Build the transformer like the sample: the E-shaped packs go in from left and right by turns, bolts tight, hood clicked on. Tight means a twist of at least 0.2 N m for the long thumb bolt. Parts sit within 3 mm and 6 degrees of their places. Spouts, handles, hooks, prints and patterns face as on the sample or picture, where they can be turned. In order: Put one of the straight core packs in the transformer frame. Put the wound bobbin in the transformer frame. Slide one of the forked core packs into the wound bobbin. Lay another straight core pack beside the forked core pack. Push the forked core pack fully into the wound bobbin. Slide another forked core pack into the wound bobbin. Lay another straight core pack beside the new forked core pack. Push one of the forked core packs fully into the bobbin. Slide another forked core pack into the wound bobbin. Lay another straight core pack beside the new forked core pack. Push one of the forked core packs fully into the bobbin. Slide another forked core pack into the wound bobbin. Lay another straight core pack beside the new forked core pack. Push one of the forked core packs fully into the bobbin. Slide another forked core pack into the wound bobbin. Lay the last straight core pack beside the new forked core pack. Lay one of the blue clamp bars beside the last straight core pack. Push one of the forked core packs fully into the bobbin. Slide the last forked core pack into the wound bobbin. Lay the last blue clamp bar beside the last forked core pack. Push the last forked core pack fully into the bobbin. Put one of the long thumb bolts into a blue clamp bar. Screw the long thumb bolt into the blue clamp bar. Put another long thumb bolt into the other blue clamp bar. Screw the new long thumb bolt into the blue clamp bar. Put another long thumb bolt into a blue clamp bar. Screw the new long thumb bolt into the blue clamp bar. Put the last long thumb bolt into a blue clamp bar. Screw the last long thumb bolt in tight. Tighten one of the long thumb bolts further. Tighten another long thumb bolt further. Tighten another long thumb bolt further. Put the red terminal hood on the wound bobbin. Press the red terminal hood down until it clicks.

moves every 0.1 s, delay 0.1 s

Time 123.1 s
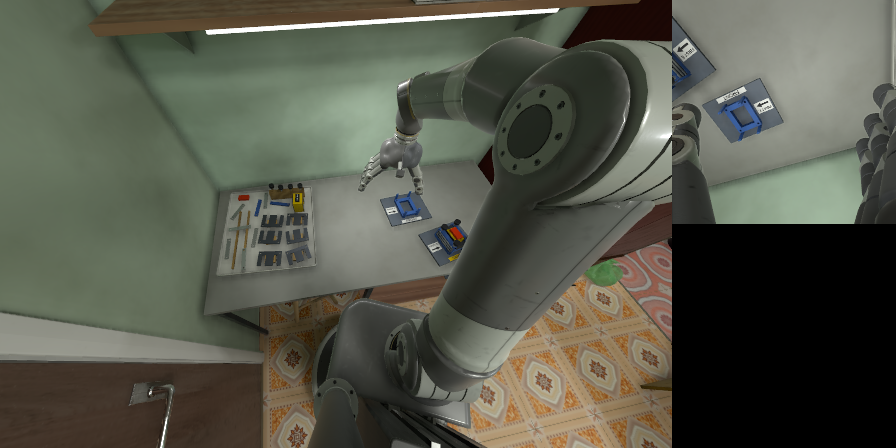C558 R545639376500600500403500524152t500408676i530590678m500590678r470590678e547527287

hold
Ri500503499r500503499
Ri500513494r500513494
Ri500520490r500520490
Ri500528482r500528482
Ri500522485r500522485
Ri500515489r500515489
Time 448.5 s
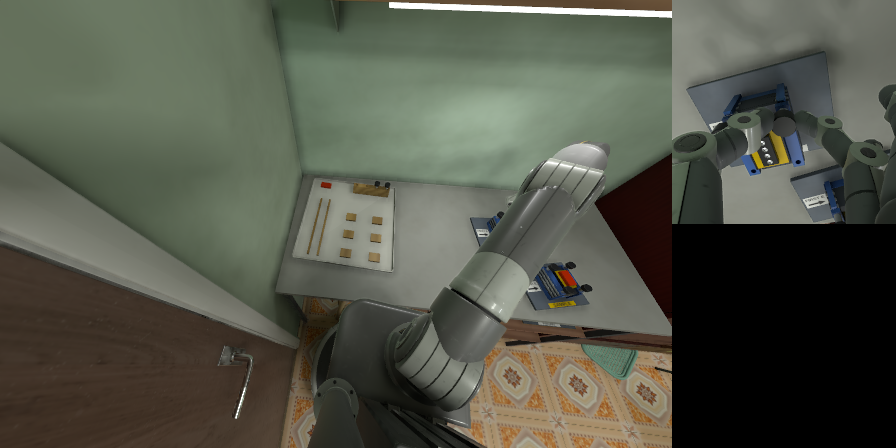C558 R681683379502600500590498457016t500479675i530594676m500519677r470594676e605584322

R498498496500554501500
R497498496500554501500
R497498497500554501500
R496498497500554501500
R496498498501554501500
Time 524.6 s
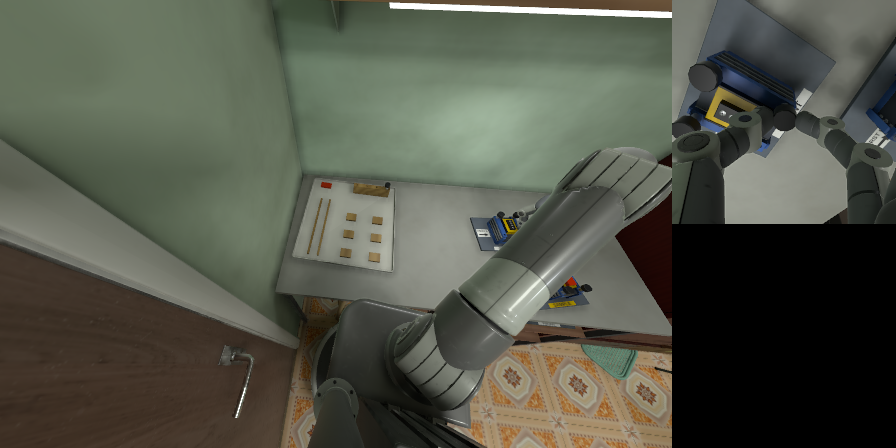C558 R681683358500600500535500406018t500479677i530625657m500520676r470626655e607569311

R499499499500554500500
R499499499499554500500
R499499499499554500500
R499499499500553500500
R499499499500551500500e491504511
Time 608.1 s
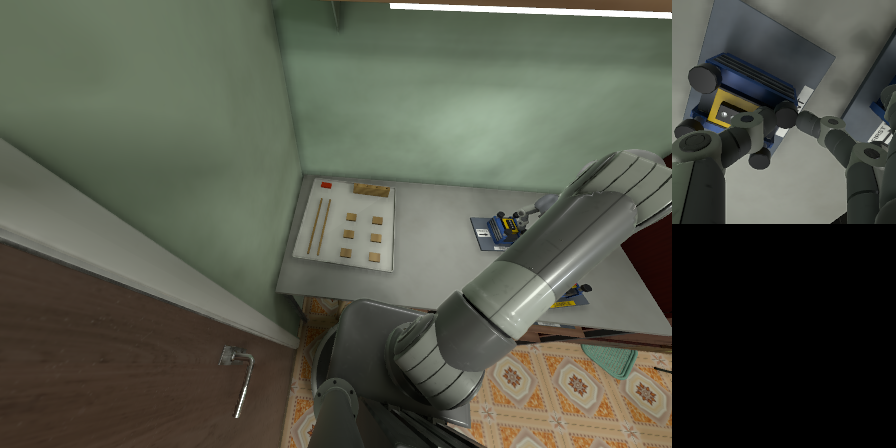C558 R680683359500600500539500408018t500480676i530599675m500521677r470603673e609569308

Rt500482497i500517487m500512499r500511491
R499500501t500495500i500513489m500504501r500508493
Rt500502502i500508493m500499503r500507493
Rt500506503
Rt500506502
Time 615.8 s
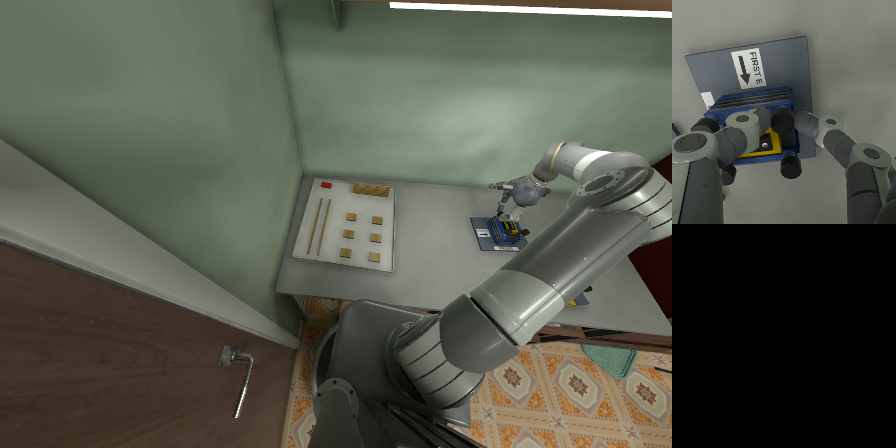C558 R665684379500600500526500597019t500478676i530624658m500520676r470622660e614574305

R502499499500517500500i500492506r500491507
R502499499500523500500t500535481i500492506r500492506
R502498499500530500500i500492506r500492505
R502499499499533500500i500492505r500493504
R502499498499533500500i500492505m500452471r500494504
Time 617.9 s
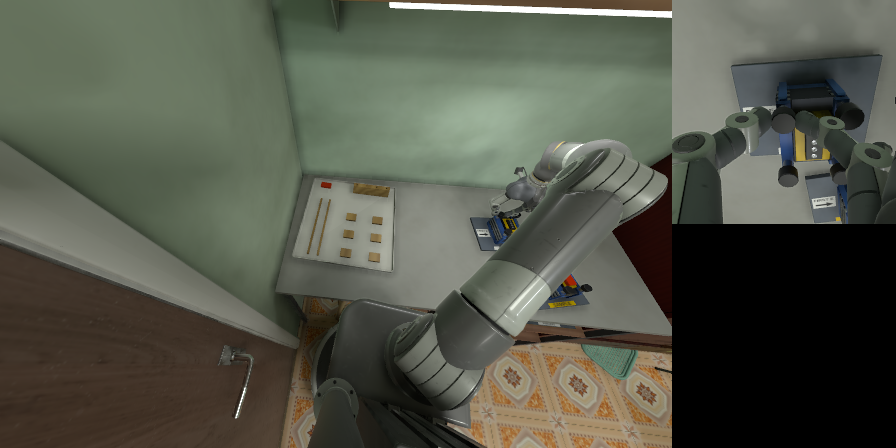C558 R665684379501600500599499484025t500473675i530611668m500521675r470607670e606571312

Rt500493500i500512490m500510500r500514490
Rt500503502m500504503r500511491
Rt500507502i500502498m500500503r500505495
Ri500504496m500497503
hold
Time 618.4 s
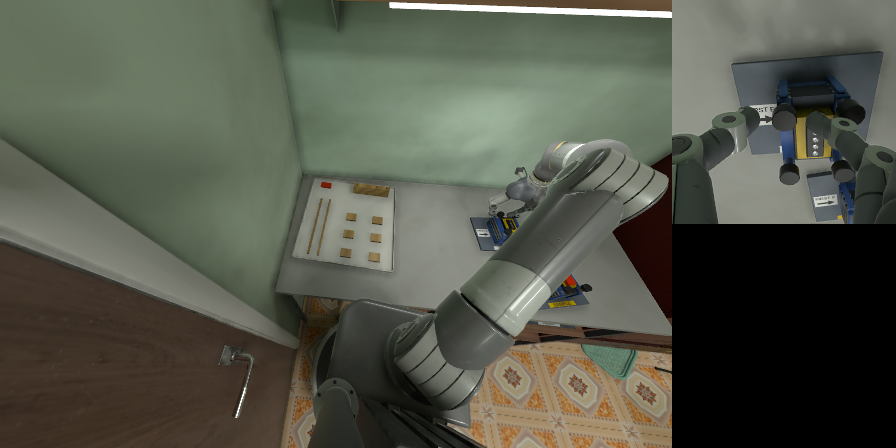C558 R665683379500600500599500484041t500466676i530622659m500531677r470625656e607571312

Rt500502500i500504496
hold
hold
R500491500t500495500i500503497m500505500r500499501
R500483500t500489500m500511500
R498480500500499500500t500490500
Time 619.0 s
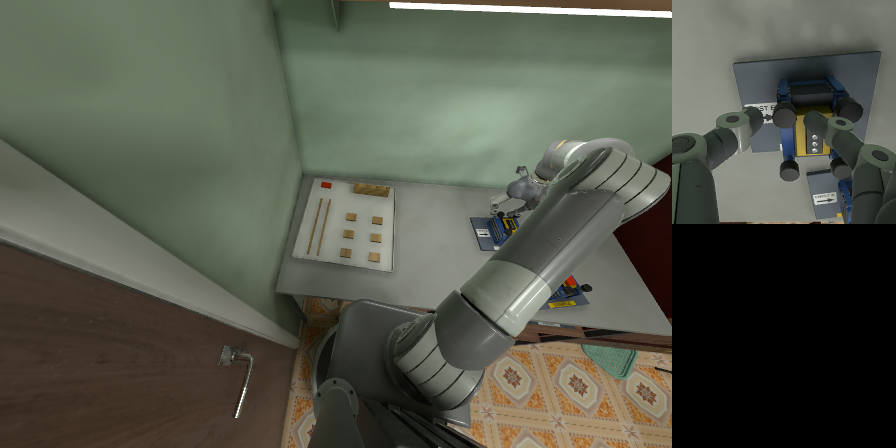C558 R665681379500600500599500484041t500467676i530623658m500531678r470626656e606570312

R493483500500497500500
R481490502500491500500
R468496505500484500500
R452500507500476500500
R441500508500471500500e483478494
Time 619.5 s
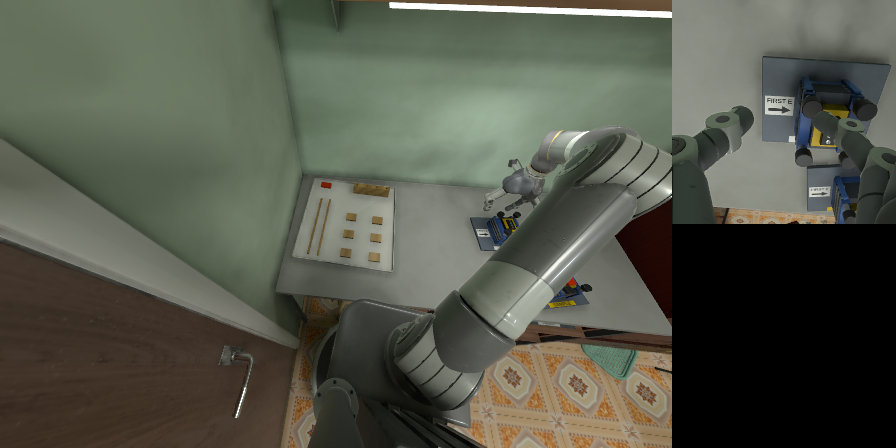C558 R654675380501600500600499503058t500459676i530623658m500540678r470625656e602563310

R436499508500469500500
R436499507500468500500
R436500508499468501500
R435500509499468501500
R436500510500468500500
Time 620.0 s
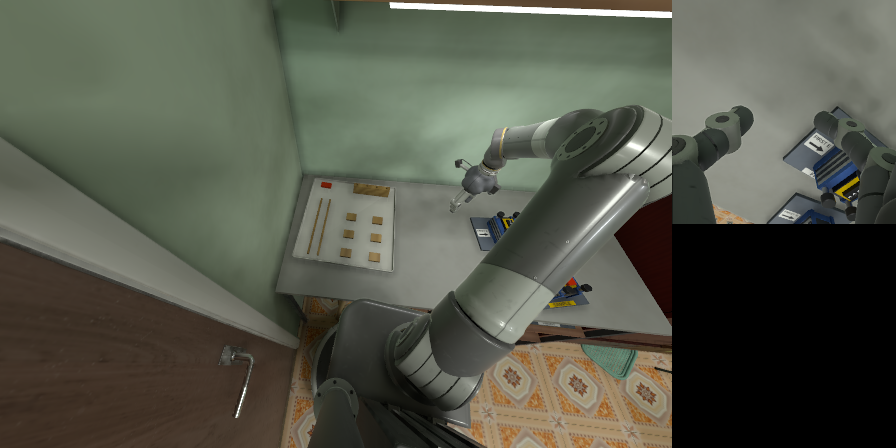C558 R619675385501600500580499560058t500458676i530623658m500540678r470625656e591552308

R436500511500468500500
R436500514500468501500e488498507
R437500516500468501500e489502509
R439500518500469500500e487504513
R438500520500469500500
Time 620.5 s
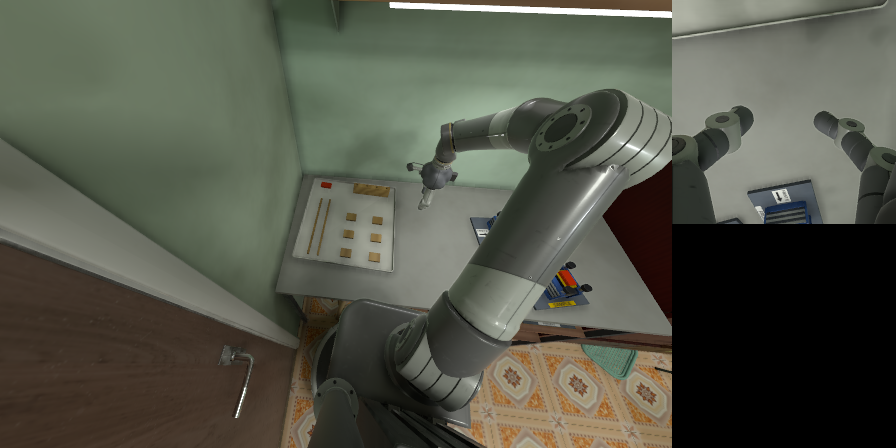C558 R583675393501600501528499596058t500458676i530623658m500540678r470625656e581548311

R439500522500469501500
R440500524500469501500
R441500526500470500500
R441500528500470500500
R442500529501470501500
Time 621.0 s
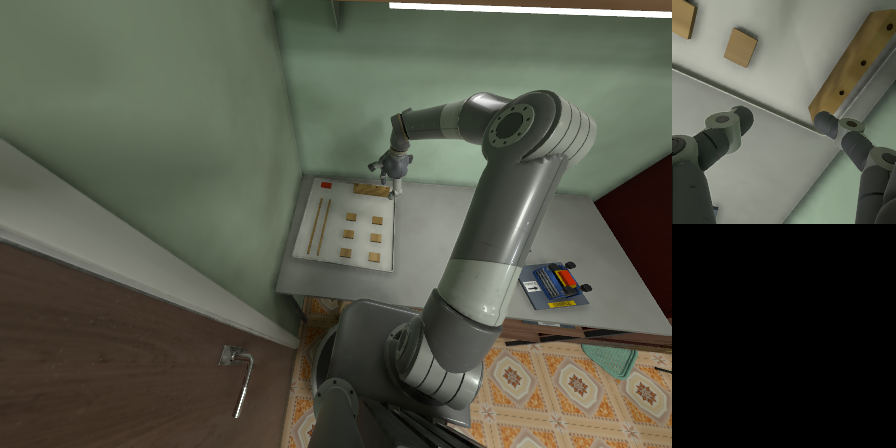C558 R549675406500600501469499595058t500458676i530623658m500540678r470625656e572554322

R444501530501470501500
R444500531501470500500e475529527
R443500531501471500500
R443500531501471501500
R444501531501471501500
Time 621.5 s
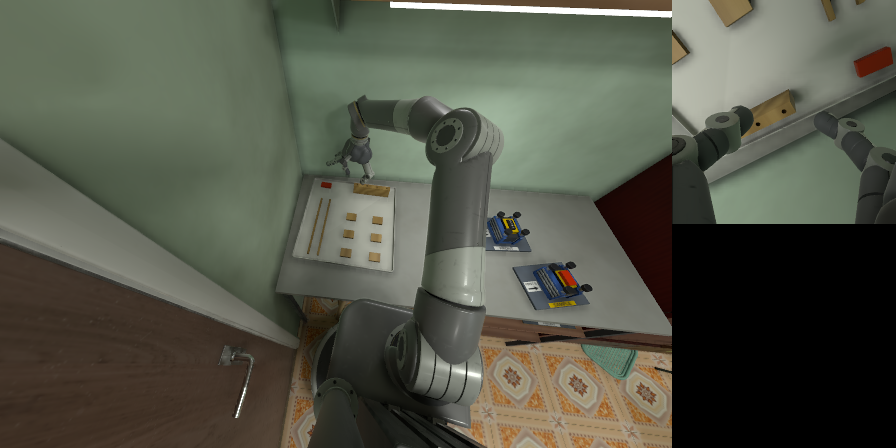C558 R517675423499600500421499562058t500458676i530623658m500540678r470625656e558569337

R450506528501474500500
R458512523501478500500
R471523517501484500500
R482532511501490500500
R492531506501495501500
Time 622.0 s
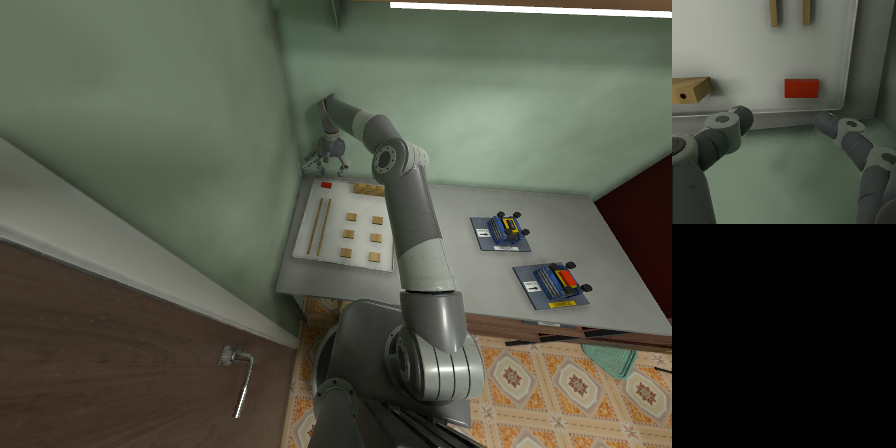C558 R494683436499600499403499524058t500458676i530623658m500540678r470625656e536591348

R498522502
R501510500
R501503500
hold
hold
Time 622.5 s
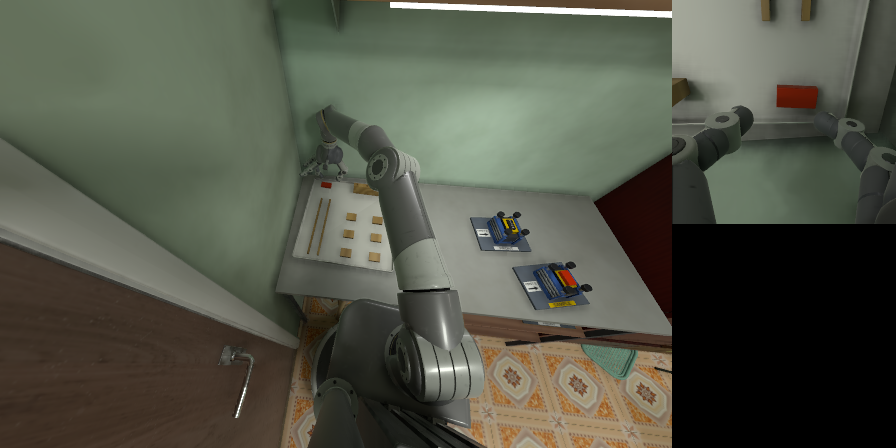C558 R493691437498600500402498522058t500458676i530623658m500540678r470625656e534599349

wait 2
Rt500499500i500499501m500501500r500493506
Ri500495504
Ri500495504r500493506
Ri500494505r500493505
Ri500493505r500493505
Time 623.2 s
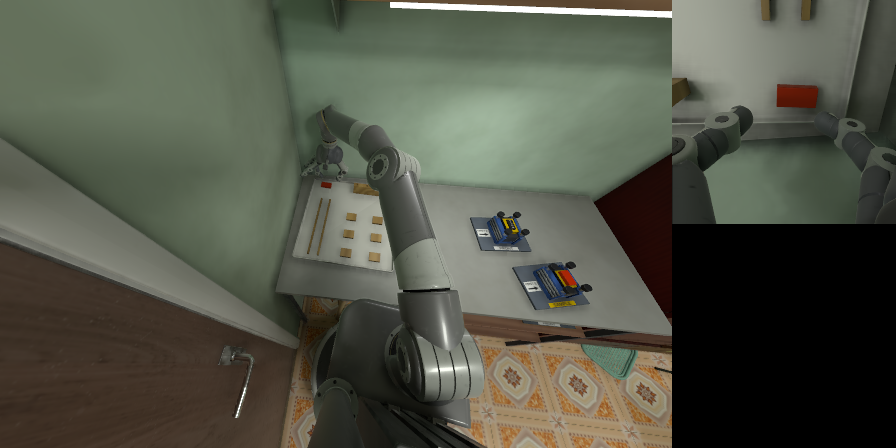C558 R493691437498600500402498522059t500458676i530619662m500540678r470619662e534599349

Rr500493505
Ri500497502r500494504
Ri500496502r500494504
Ri500496502r500495503
Ri500496503
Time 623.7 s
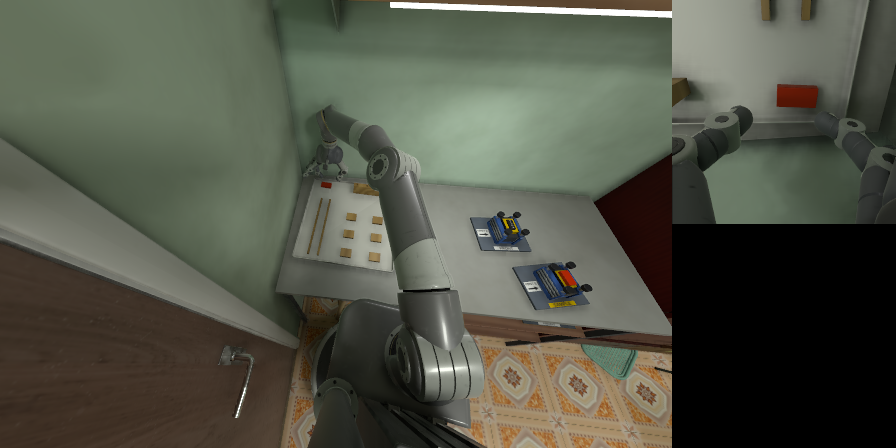C558 R493691437498600500402498522059t500458676i530612667m500540678r470609668e534599349

Ri500497502
Ri500497502r500499501
R499501500i500499501
R496506500i500499500
R493513500
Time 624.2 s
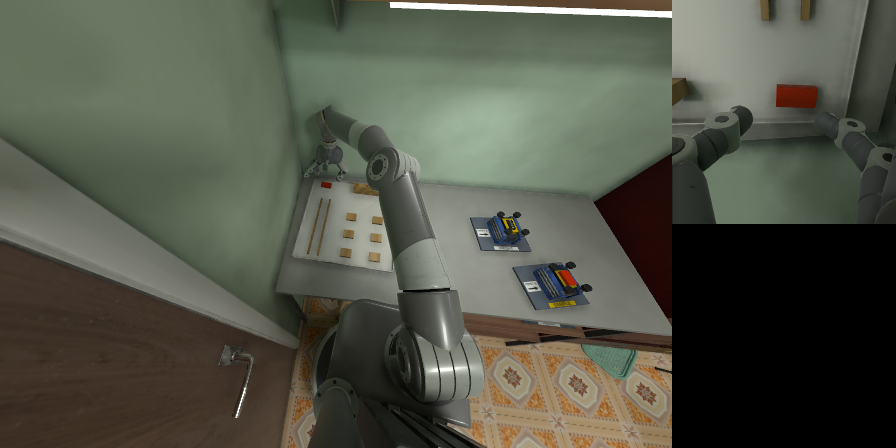C558 R492692437498600500402498522059t500458676i530607670m500540678r470606671e533599349

R491521500i500500499
R491525500i500501500
R494521501
R497513501i500499501
R499506500i500499500
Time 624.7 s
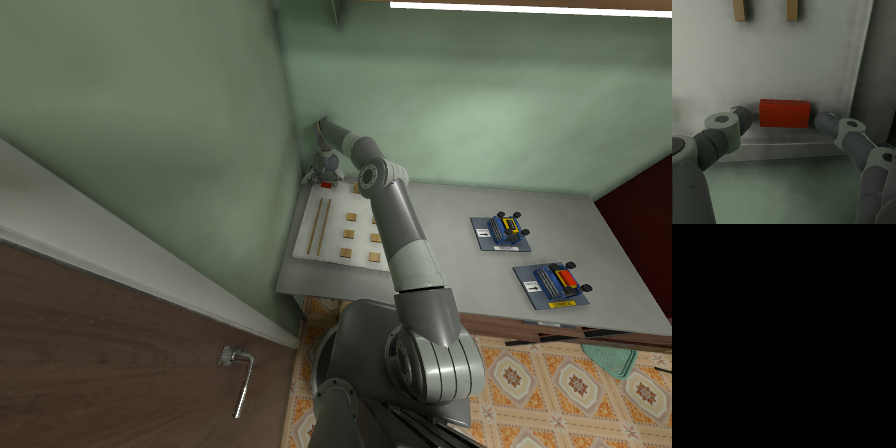C558 R489702437498600500402498522059t500458676i530607670m500540678r470606671e529607350

Ri500500499
Ri500500499
hold
Rm500495500
Rt500507501i500499501m500496501
Rt500506501m500496501
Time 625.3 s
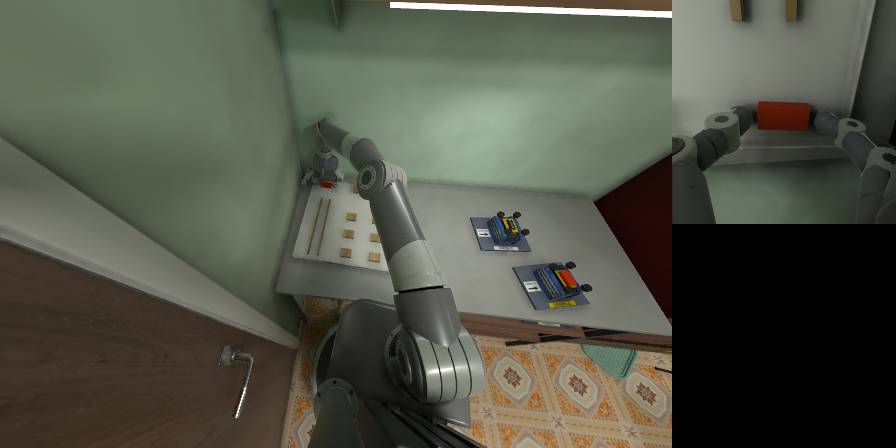C558 R488703437498600500402498522059t500458676i530605670m500540678r470606671e529608350

Rm500496501
Ri500501500m500495500
Rm500494500
Rm500494499
Rm500494499
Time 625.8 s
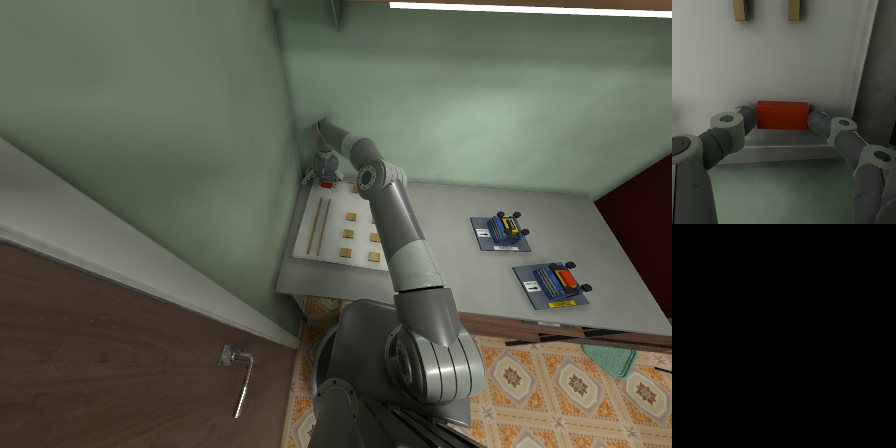C558 R489703437499600500402499522048t500462676i530606671m500533679r470606671e528608350

hold
hold
R500493500
R500481500
R501462500t500504500
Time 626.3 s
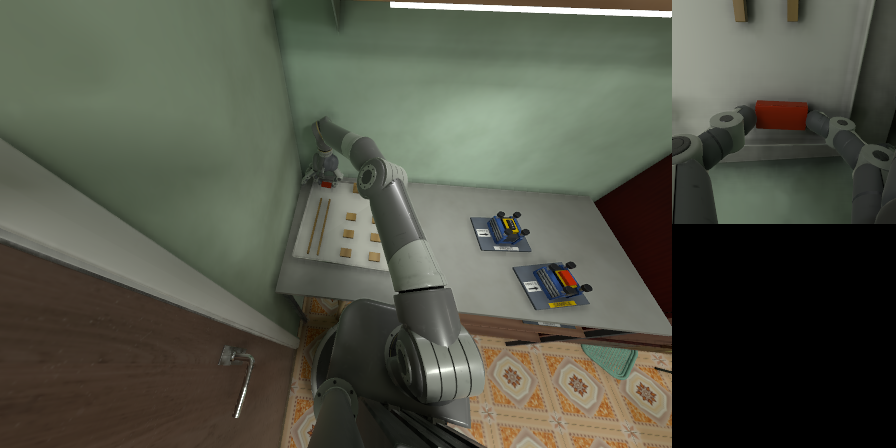C558 R488701437498600500402498522047t500461677i530606671m500531679r470606671e529607350

R503450498e507470496
R510452496500502500500t500505500e514468496
R520464492500504500500e523466495
R536479487499507500500e535464492
R549490482499511500500t500504500m500495499e544464489
